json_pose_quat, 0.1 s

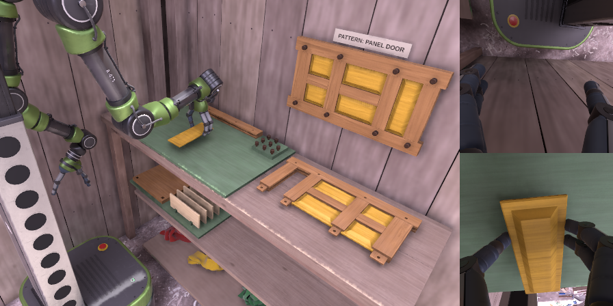R 550 -148 910, 0 -3 -100, 3 -100 3, 66, tips 0 -41 145, 12 42 146, -12 42 146. L 110 221 619, -17 0 -98, -98 0 17, 126, tips 0 75 145, 12 -74 147, -12 -74 147. Base. Camera -261 -1048 1574, 63 56 -54, 69 -73 5
{"right": {"position": [0.550, -0.148, 0.910], "rotation": [0.016, 1.000, 0.015, 0.001], "gripper": 0.066, "thumb": [0.000, -0.041, 0.145], "index": [0.012, 0.042, 0.146], "middle": [-0.012, 0.042, 0.146]}, "left": {"position": [0.110, 0.221, 0.619], "rotation": [0.061, 0.704, -0.705, -0.063], "gripper": 0.126, "thumb": [0.000, 0.075, 0.145], "index": [0.012, -0.074, 0.147], "middle": [-0.012, -0.074, 0.147]}, "base": [0.000, 0.000, 0.000]}

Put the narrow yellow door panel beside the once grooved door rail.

{"right": {"position": [0.545, -0.184, 0.936], "rotation": [0.079, 0.992, 0.099, 0.008], "gripper": 0.051, "thumb": [0.000, -0.019, 0.141], "index": [0.012, 0.023, 0.143], "middle": [-0.012, 0.022, 0.143]}, "left": {"position": [0.110, 0.220, 0.619]}}
